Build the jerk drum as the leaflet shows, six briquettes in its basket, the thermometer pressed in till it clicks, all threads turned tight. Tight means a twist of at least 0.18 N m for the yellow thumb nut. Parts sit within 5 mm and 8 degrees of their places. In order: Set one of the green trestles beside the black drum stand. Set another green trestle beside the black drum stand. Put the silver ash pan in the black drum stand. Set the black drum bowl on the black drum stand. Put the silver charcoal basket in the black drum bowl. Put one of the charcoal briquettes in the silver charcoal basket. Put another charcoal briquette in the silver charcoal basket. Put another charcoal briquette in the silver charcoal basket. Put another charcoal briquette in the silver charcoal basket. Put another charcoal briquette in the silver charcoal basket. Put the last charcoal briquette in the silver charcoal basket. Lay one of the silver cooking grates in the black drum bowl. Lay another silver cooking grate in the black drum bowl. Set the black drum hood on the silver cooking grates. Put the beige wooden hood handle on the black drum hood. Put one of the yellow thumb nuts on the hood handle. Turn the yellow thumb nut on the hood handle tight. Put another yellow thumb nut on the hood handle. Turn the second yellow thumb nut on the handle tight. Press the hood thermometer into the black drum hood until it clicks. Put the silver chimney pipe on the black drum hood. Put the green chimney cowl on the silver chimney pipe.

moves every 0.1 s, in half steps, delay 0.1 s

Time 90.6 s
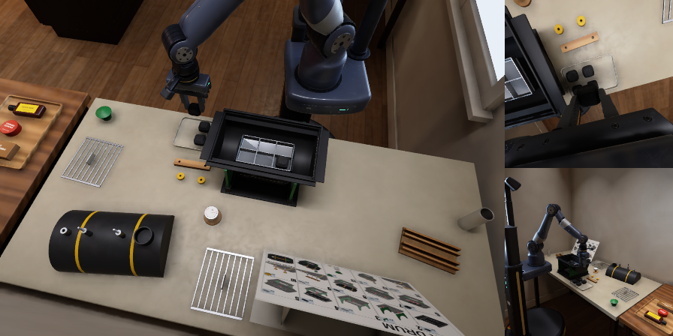C562 R460673389499600501402499520037e518560416

R580454448
R586470445
R590486445
R590502447
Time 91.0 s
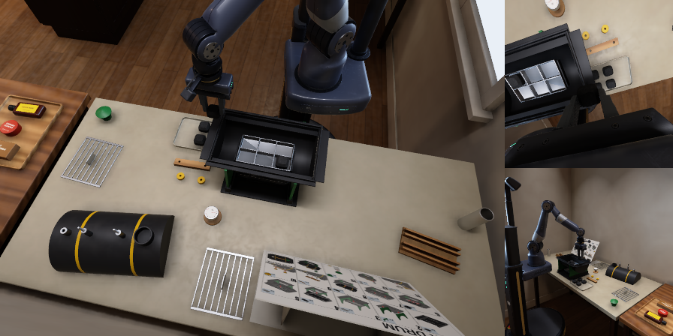C562 R477663377499600501402499520037e532554417

R590514447
R590524447498500498500
R588534447
R583544451
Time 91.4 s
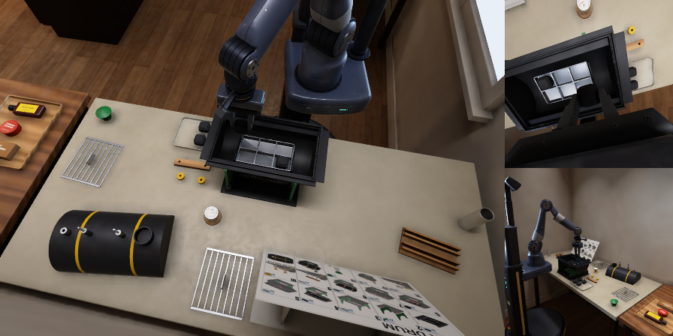C562 R497665365499600501402499520037e540553414

R573554457
R545562472
R515562490
R502542500
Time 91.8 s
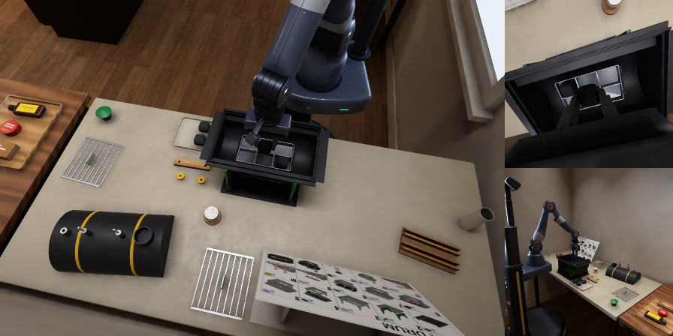C562 R512677356500600501402500520037e541555405

R500518502
hold
R498500500
R498500500
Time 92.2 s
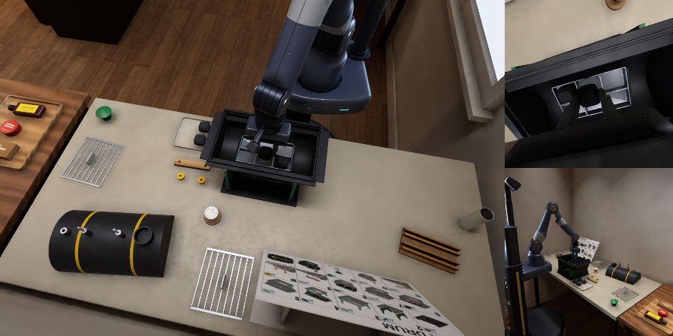C562 R512683356500600500402500520037e538557401

hold
hold
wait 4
R500514500
R502530500500502500500
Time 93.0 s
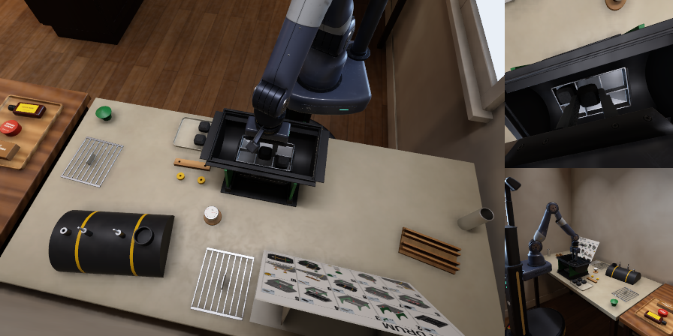C562 R512683356500600500402500520037e538557401

R502536500
R500532502
R500522502
R500512500
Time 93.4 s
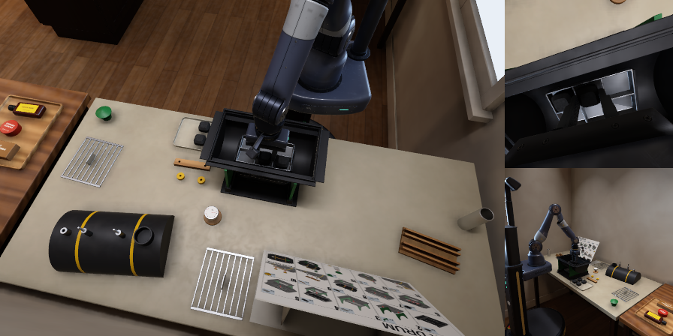C562 R512691356500600500402500521037e535560396

R500506500
hold
hold
hold
R500498502500500502510
